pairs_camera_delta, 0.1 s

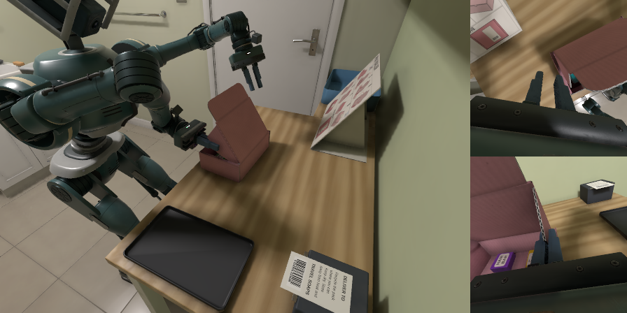R -58 -33 701, 87 40 -28, -47 53 -71, 2. L 73 -249 804, 34 90 27, -90 39 -17, 20. Base. Camera 509, -2 -79 -61

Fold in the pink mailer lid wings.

R: position x=+0 y=+0 z=+0 rotation rx=+0.2 ry=+0.2 rz=-0.3 grip=-2 | L: position x=+8 y=-6 z=-29 rotation rx=+10.5 ry=+14.3 rz=+11.4 | base forward=+0 left=+0 turn_left=+0.0
